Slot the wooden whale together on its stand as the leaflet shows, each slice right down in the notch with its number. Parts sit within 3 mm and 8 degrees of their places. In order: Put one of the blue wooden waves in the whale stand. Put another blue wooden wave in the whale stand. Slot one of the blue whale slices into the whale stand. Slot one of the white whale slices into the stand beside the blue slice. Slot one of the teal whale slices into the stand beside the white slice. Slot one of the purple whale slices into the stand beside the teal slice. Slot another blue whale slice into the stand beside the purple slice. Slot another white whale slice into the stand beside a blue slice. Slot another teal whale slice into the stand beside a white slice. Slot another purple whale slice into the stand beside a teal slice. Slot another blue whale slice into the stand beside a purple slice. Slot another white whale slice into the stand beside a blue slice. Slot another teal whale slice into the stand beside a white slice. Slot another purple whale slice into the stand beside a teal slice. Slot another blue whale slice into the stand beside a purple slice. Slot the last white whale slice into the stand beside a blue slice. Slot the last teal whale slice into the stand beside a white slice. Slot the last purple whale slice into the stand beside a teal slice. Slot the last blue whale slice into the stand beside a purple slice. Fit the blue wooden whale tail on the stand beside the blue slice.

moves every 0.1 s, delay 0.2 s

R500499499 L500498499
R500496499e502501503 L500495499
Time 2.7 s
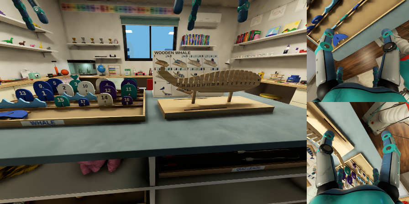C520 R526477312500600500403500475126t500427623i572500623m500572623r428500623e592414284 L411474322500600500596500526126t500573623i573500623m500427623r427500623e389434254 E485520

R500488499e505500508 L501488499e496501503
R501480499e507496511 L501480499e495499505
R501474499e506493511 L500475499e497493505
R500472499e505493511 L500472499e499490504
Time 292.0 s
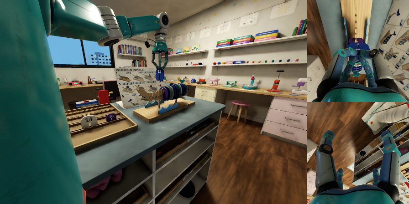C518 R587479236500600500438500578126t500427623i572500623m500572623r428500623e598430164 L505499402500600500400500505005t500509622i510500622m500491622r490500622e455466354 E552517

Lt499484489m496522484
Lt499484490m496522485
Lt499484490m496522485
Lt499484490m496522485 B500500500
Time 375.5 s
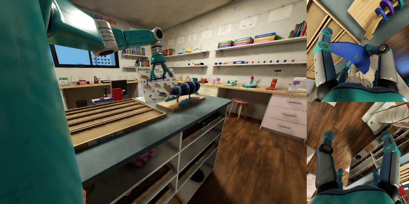C518 R587478236500600500438500578126t500427623i572500623m500572623r428500623e598430164 L505513400512599488574500567044t500528622i576500622m500471622r415500618e450475355 E552517

hold
L500499499
hold
hold
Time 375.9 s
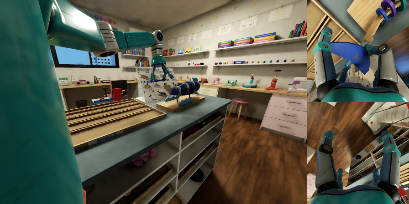C518 R587478236500600500438500578126t500427623i572500623m500572623r428500623e598430164 L506515400512598487573500568044t500528622i576500622m500471622r415500618e451476355 E552517

hold
hold
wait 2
L504499504
L509499508
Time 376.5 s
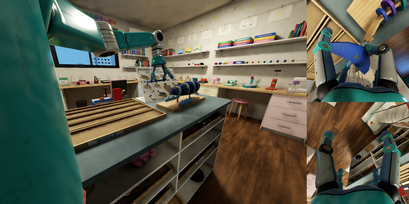C518 R587478236500600500438500578126t500427623i572500623m500572623r428500623e598430164 L506515400512598487574500568044t500528622i576500622m500471622r415500618e451476355 E552517

L512498511
L513498511
L513499511
L512500511
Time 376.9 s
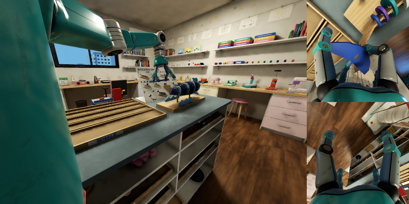C518 R587478236500600500438500578126t500427623i572500623m500572623r428500623e598430164 L511515405512598486574501568044t500528622i576500622m500471622r415500618e462474354 E552517

L508504507
L505506503501500500500e526496490
L500506502e509501497
L499503500e498503501
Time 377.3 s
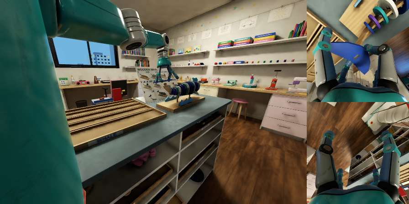C518 R587479236500600500438500578126t500427623i572500623m500572623r428500623e598430164 L514517408512598487574500568044t500528622i576500622m500471622r415500618e479470349 E552517

L499501500e499502501
L500501500e503501498
L501500499e501501500
Le495502503
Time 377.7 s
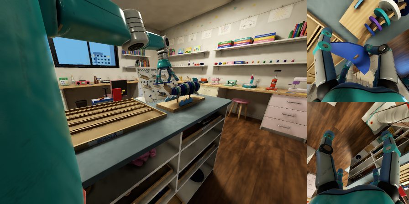C518 R587479236500600500438500578126t500427623i572500623m500572623r428500623e598430164 L515518408512598487574500568044t500528622i576500622m500471622r415500618e479471349 E552517

L500499499
hold
L502499499502500501500e492504503
L502499498503500503500e482506508
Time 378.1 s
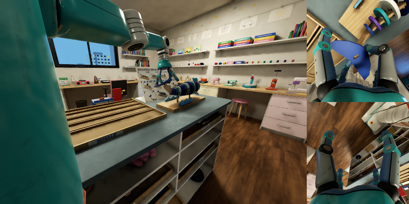C518 R587479236500600500438500578126t500427623i572500623m500572623r428500623e598430164 L515519408512598487573500568044t500528622i576500622m500471622r415500618e479471349 E552517

L501499498504500503500
L501500498504500504500
L500499499503500502500
L500499499
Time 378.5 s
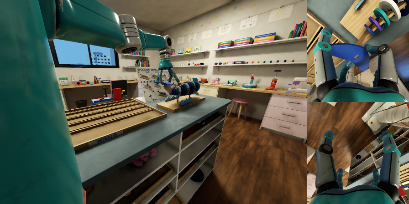C518 R587479236500600500438500578126t500427623i572500623m500572623r428500623e599430164 L515519407507599492574500568043t500528622i576500622m500471622r415500618e472473351 E552517

hold
L500499499500500500500
hold
L500498499
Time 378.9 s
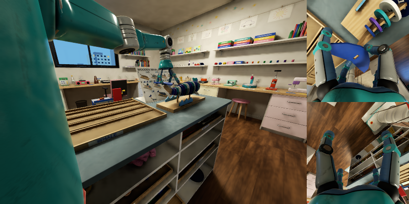C518 R587479236500600500438500578126t500427623i572500623m500572623r428500623e598430164 L515519408506600493574500568043t500528622i576500622m500471622r415500618e471474352 E552517

hold
L500499499502500502500
L500500499504500504500
L500501499505500504500
L500502499504500503500
L499503500
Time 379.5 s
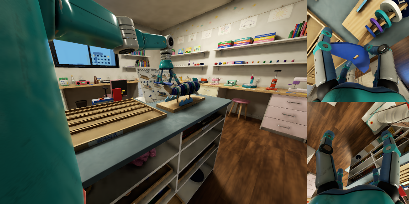C518 R587479236500600500438500578126t500427623i572500623m500572623r428500623e598430164 L515520408502600497574500568043t500528622i576500622m500471622r415500618e470474352 E552517

L499504500
L499504500
L499503500
hold
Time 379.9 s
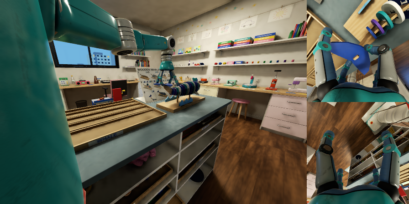C518 R587479236500600500438500578126t500427623i572500623m500572623r428500623e598430164 L515522408500600499574500568043t500528622i576500622m500471622r415500618e469475352 E552517

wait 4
Lt500489496m500518493
Lt500499500m500501500
Lt500501500m500499500
Lt500502500m500498500
Lt500503500m500497500
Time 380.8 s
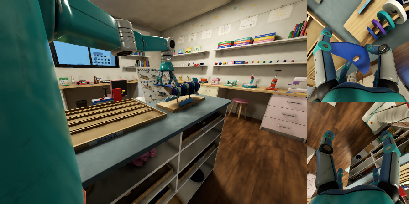C518 R587479236500600500438500578126t500427623i572500623m500572623r428500623e598430164 L515522408501600499574500568047t500529623i576500622m500469623r415500618e469475352 E552517

Lt500508500i506500497m500493500r497500498
Lt500508500i511500494m500492500r494500495
Li512500493m500494500r492500494
Lt500503500i511500493m500497500r494500495
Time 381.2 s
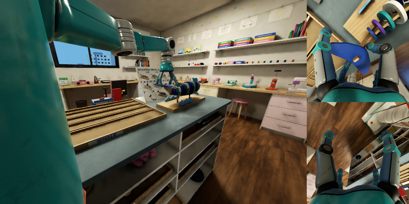C518 R587479236500600500438500578126t500427623i572500623m500572623r428500623e598430164 L515522408501600499574500568060t500537623i581500619m500463623r413500616e469476352 E552517

Li509500494
Li507500494
Li505500496r496500497
Lr497500497
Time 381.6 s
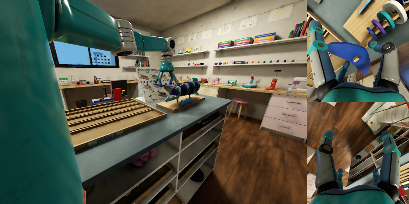C518 R587479236500600500438500578126t500427623i572500623m500572623r428500623e598430164 L515522408501600499574500568065t500539623i593500611m500461623r410500614e469476352 E552517

Lr497500497
L499492499t500509500m500491500r497500497
L499483499t500517500m500483500r493500494
L500471494
